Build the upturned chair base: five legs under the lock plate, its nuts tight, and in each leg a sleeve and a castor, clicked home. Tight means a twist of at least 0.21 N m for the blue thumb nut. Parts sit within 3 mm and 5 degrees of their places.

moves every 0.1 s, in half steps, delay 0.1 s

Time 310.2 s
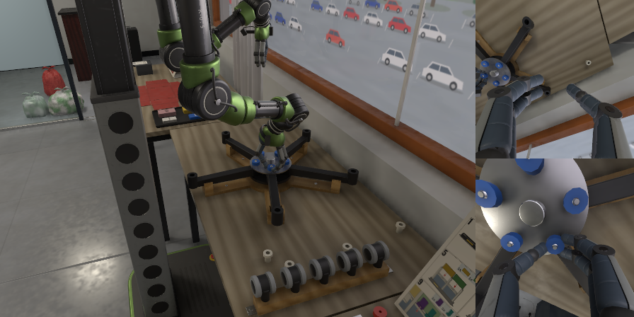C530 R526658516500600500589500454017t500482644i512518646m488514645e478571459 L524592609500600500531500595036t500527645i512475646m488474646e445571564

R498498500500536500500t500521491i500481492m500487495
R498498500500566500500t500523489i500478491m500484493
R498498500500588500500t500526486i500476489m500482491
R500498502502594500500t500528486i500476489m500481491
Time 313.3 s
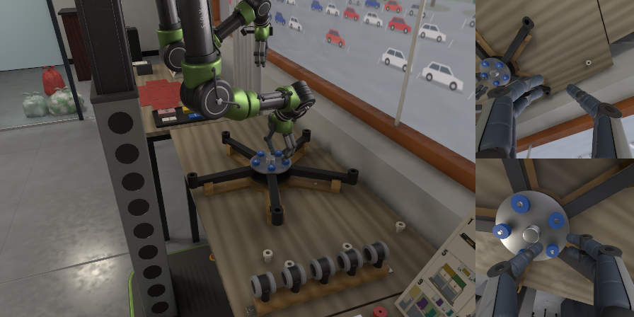C530 R535649522501600500579499438036t500473645i512526646m488526646e482571461 L524592609500600500531500595036t500527645i512475646m488474646e445571564

R520514517500454502500
R507506507500476500500
hold
hold
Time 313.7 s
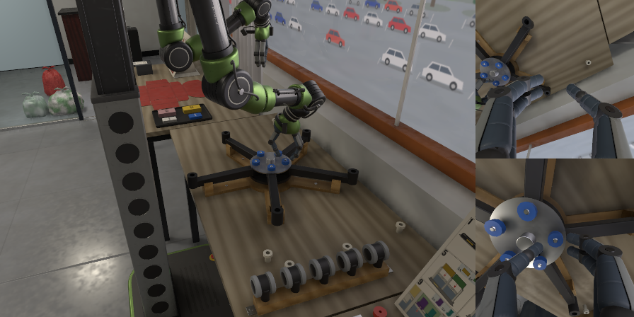C530 R540652526500600500595500468036t500473645i512526646m488526646e492569469 L524592609500600500531500595036t500527645i512475646m488474646e445571563

hold
hold
hold
hold
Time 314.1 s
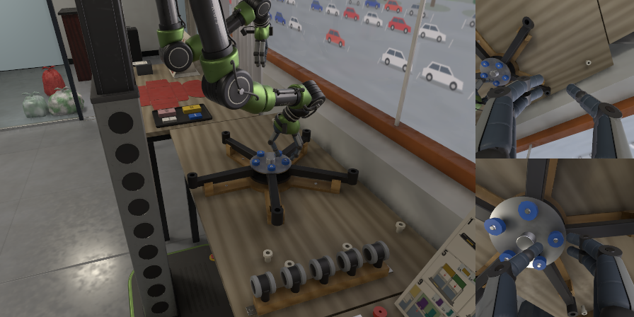C530 R539652526500600500595500468036t500473645i512526646m488526646e492569469 L524592609500600500531500595036t500527645i512475646m488474646e445571563

R501510496t500499500i500501500m500501500
R501522494
R501530496
R498530498
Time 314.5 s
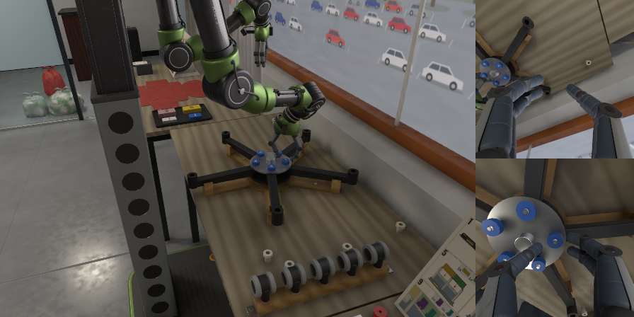C530 R540654526500600500595500468037t500472645i512527646m488527646e492569470 L524592609500600500531500595036t500527645i512475646m488474646e445571563

R498520498
hold
hold
hold
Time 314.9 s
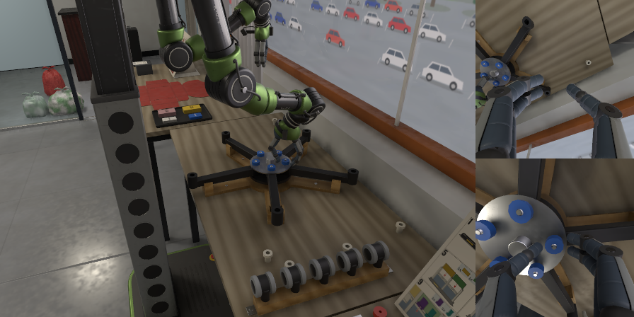C530 R540658526500600500595500468038t500472645i512527646m488527646e494569471 L524592609500600500531500595036t500527645i512475646m488474646e445571563

Rt500503500i500496500m500497500
R498500500t500510500i500489500m500489500
Rt500508498i500493499m500494499
Rt500521492i500484495m500484495
Rt500531484i500476489m500476490
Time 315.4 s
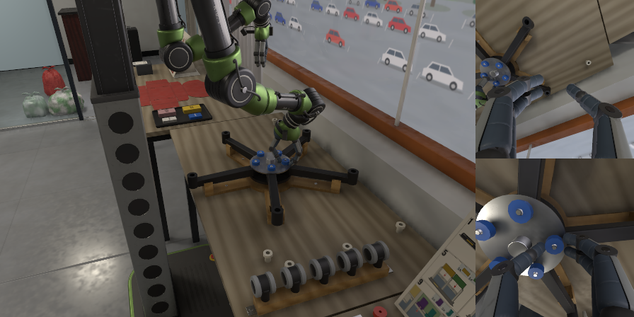C530 R540658526500600500595500468025t500479645i512520646m488520646e494569471 L524592609500600500531500595036t500527645i512475646m488474646e445571563

Rt500532482i500475488m500476489
R500496498500502500500t500531483i500474489m500479491
R502496498500518500500
R500496498500536500500
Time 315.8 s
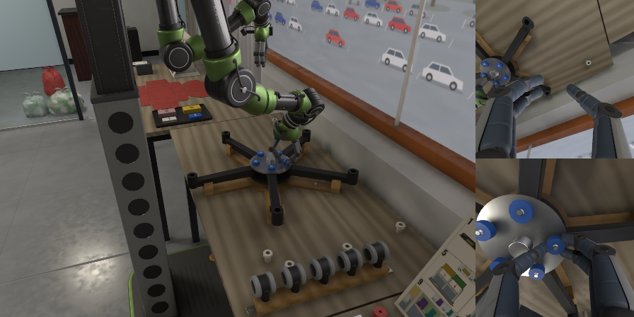C530 R539658526500600500595500468017t500482643i512517645m488515644e493569471 L524592609500600500531500595036t500527645i512475646m488474646e445571563

R500496498500566500500
R500496498500588500500
R500496498500594500500
R500496498502586500500
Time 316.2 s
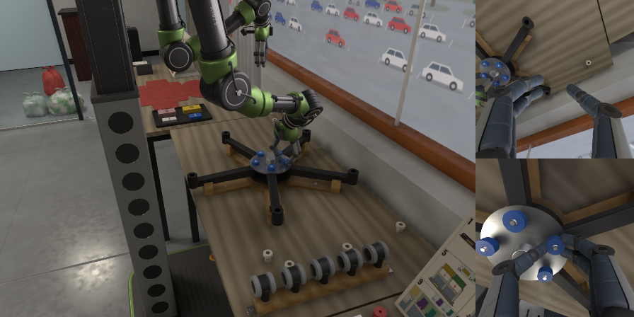C530 R539658526500600500580500440017t500482643i512517645m488515644e489570467 L524592609500600500531500595036t500527645i512475646m488474646e445571563

R498496498502558500500
R499498496502532500500
hold
hold
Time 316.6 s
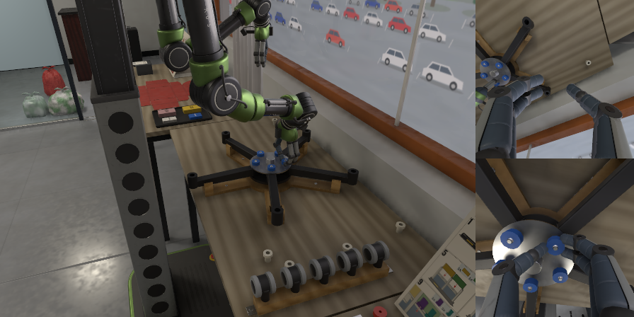C530 R540658526500600500553500415017t500482643i512516645m488515645e484571463 L524592609500600500530500595036t500527645i512475646m488474646e445571563

Rm500478489
hold
Rt500517493i500487495m500488496
Rt500501500i500499500m500499500
Rt500499500i500501500m500501500
Rt500498500i500503500m500502500
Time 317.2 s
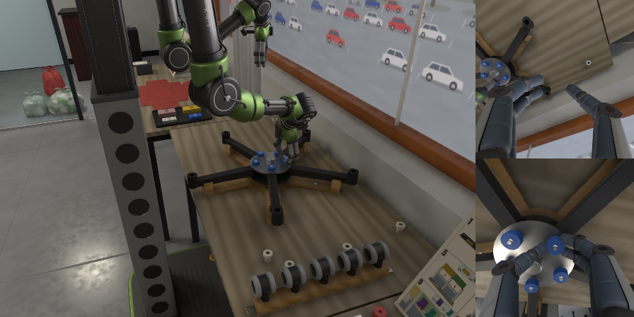C530 R540658526500600500552500414020t500480644i512517646m488516645e484571463 L524592609500600500531500595036t500527645i512475646m488474646e445571563

Rt500498500i500504500m500504500
R498498500t500498500m500504500
Rt500498499
hold
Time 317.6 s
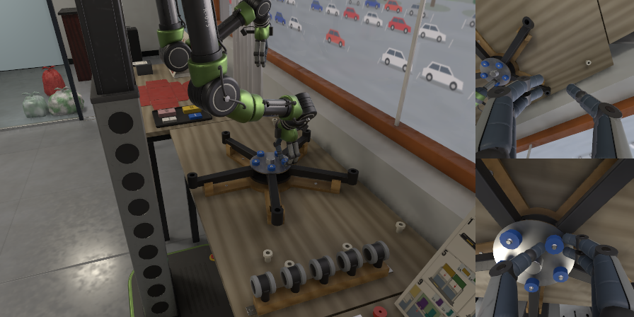C530 R539658526500600500551500414026t500477644i512521646m488520645e483571462 L524592609500600500531500595036t500527645i512475646m488474646e445571563

Rt500499500i500504500m500503500
Rt500498501m500504501
R498488498t500497502i500504500m500505501
R498468498
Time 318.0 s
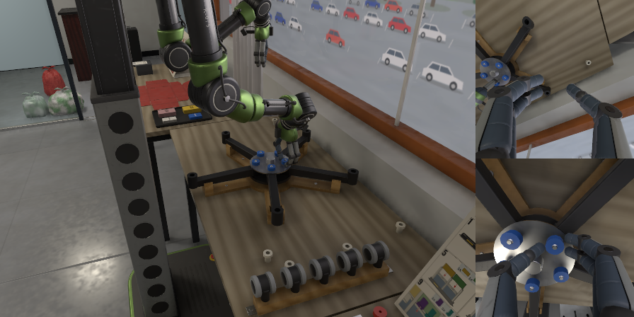C530 R539658526500600500550500414031t500475644i512524646m488523645e483571463 L524592609500600500531500595036t500527645i512475646m488474646e445571563

R498452498503480496500t500498501i500502501m500502501
R494444499505446493500
R490452499508414487500
R488466500509392483500
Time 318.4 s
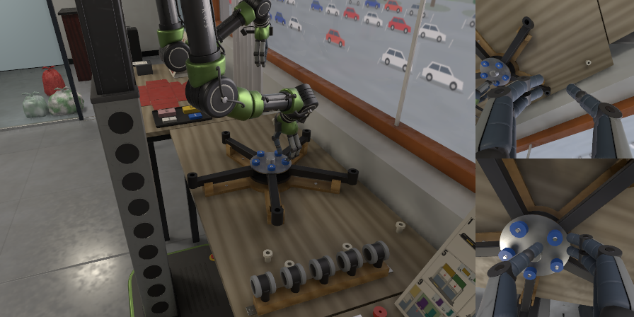C530 R539650526503600503565500424036t500473645i512527647m488526646e482571461 L524592609500600500531500595036t500527645i512475646m488474646e445571563

R488482500507382481500
R488490502505378479500
R486496502504378474500
R484498502500378472500
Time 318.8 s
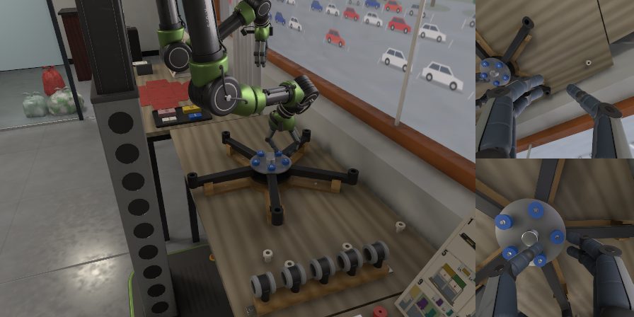C530 R538647526510599512598491484036t500473645i512527647m488526647e484571463 L524592609500600500531500595036t500527645i512475646m488474646e445571563

R481498503496378471500
R481498503492378471500
R479498503488378472500
R477498503484380473500
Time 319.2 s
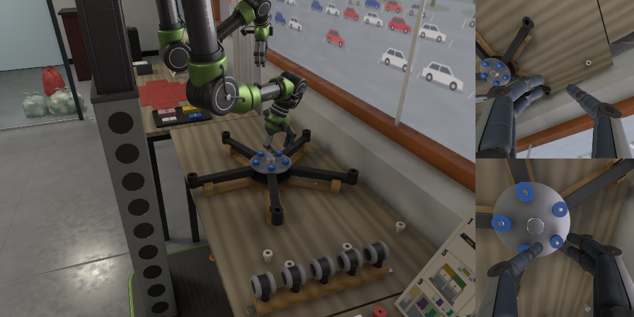C530 R535647527516597520580475554036t500473645i512527647m488526647e482571464 L524592609500600500531500595036t500527645i512475646m488474646e445571563

R475498504479380475500
R473498502475378478500
R471498502475378480500
R470498500474378484500
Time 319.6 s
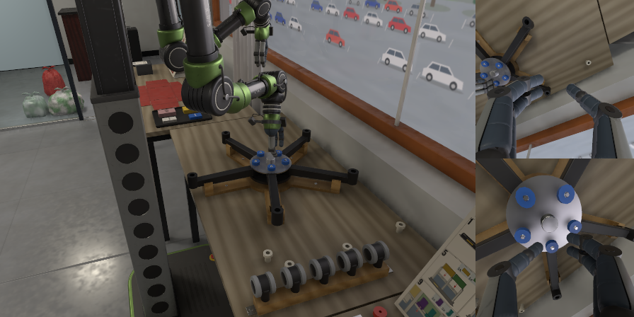C530 R531647528516597520519477595036t500473645i512527647m488526647e480571462 L524592609500600500531500595036t500527645i512475646m488474646e445571564

R470498500474378486500
R468498497473378488500
R468500497475378488500
R468500497479378491500
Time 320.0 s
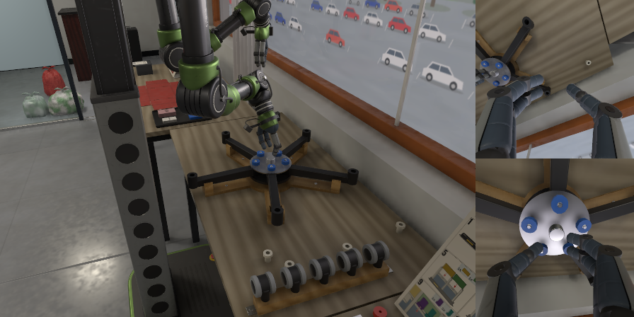C530 R526647528511598515448493585036t500473645i512527647m488526647e477571458 L524592609500600500531500595036t500527645i512475646m488474646e445571564

R468504495481376493500
R468504495481376495500
R468508495482376497500
R468512495484376500500
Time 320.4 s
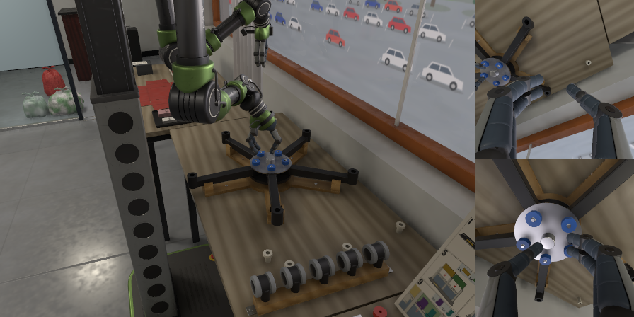C530 R520647527506599508404503527036t500473645i512527647m488526647e474571449 L524592609500600500531500595036t500527645i512475646m488474646e445571564

R470516496488378500500
R474518496490382501500
R478518497492398501500
R484516498496418501500
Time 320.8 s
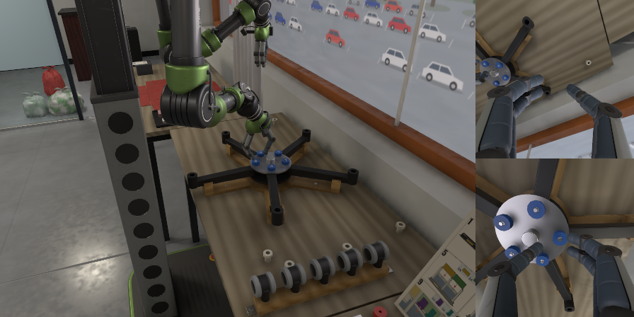C530 R515650527501600502410502457036t500473645i512527647m488526647e471570441 L524592609500600500531500595036t500527645i512475646m488474646e445571564

R488512498498444502500
R494508499
R496502499500488500500
R498500498
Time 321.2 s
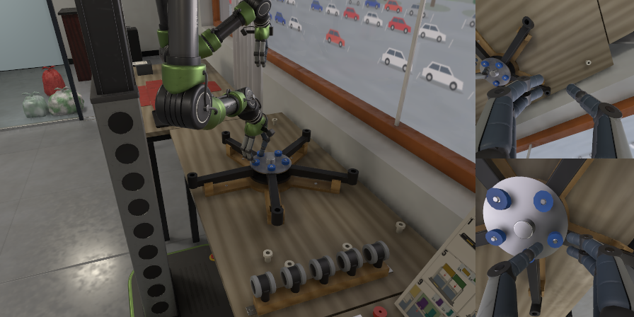C530 R513653526500600500428500431036t500473645i512527647m488526647e469569439 L524592609500600500531500595036t500527645i512475646m488474646e445571564

hold
hold
R496510501t500499500m500501500
R496522501
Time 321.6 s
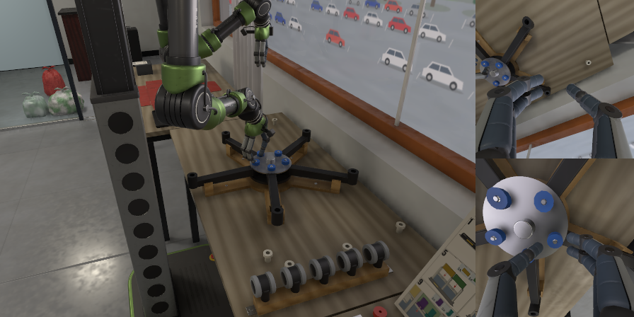C530 R513653526500600500428500430036t500473645i512527647m488526647e468569439 L524592609500600500531500595036t500527645i512475646m488474646e445571564

R496528501
R496528499
R498518500
hold
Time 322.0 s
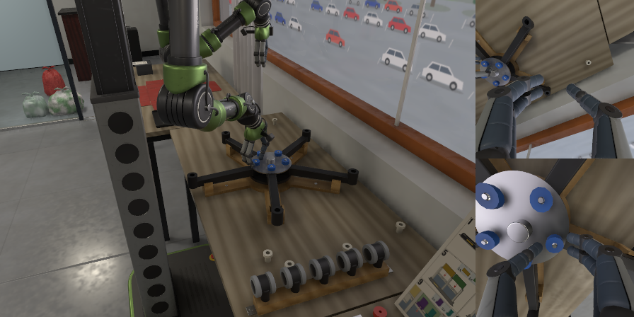C530 R513657527500600500428500430038t500472645i512527647m488527647e469570440 L524592609500600500531500595036t500527645i512475646m488474646e445571564

R498502500
hold
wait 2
Rt500508500i500494500m500492500
Rt500511500m500489500
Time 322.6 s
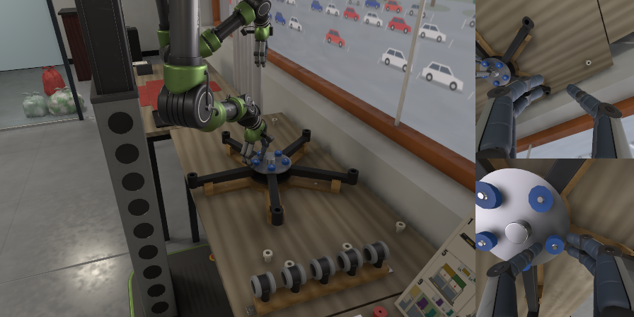C530 R513658527500600500428500430037t500472645i512527647m488527647e469570440 L524592609500600500531500595036t500527645i512475646m488474646e445571564

Ri500494500m500495500
Rt500504500i500494500m500495500
Ri500497499m500498499
Rt500511496i500492497m500491497
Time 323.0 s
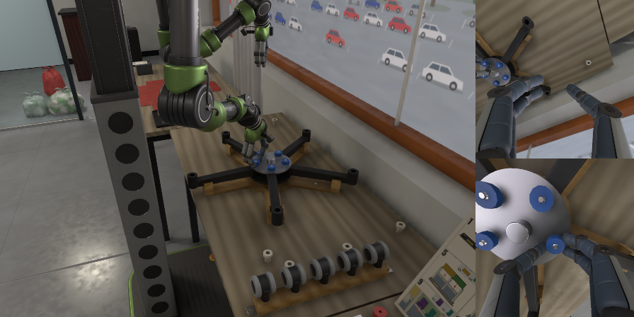C530 R513658527500600500428500430022t500480646i512519647m488518647e469570441 L524592609500600500531500595036t500527645i512475646m488474646e445571564

Rt500519492i500487495m500486495
Rt500522490i500485494m500485494
R498498498500508500500t500522490i500485495m500486495
R498498498500526500500
R498498498498550500500
